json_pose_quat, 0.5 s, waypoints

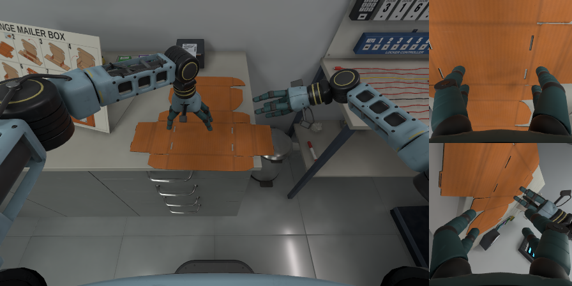R 581 -158 996, 15 84 -52, -46 53 71, 79, tips 19 -48 131, 19 47 131, -19 47 131, -19 -47 131. L 559 78 951, 0 0 -100, 3 100 0, 112, tips 19 66 131, 19 -66 131, -19 -66 131, -19 66 131. Base. Head 0 56. Camera 125 -1 1486, 55 0 -83, 0 -100 0
{"right": {"position": [0.581, -0.158, 0.996], "rotation": [0.181, -0.172, 0.856, 0.453], "gripper": 0.079, "thumb": [0.019, -0.048, 0.131], "index": [0.019, 0.047, 0.131], "middle": [-0.019, 0.047, 0.131], "ring": [-0.019, -0.047, 0.131]}, "left": {"position": [0.559, 0.078, 0.951], "rotation": [0.001, 0.017, 1.000, 0.002], "gripper": 0.112, "thumb": [0.019, 0.066, 0.131], "index": [0.019, -0.066, 0.131], "middle": [-0.019, -0.066, 0.131], "ring": [-0.019, 0.066, 0.131]}, "base": [0.000, 0.000, 0.000], "head": [-0.003, 0.984]}

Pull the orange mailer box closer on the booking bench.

{"right": {"position": [0.582, -0.158, 0.996], "gripper": 0.080, "index": [0.019, 0.048, 0.131], "middle": [-0.019, 0.048, 0.131], "ring": [-0.019, -0.048, 0.131]}, "left": {"position": [0.560, 0.079, 0.911], "rotation": [0.002, 0.017, 1.000, 0.001]}}
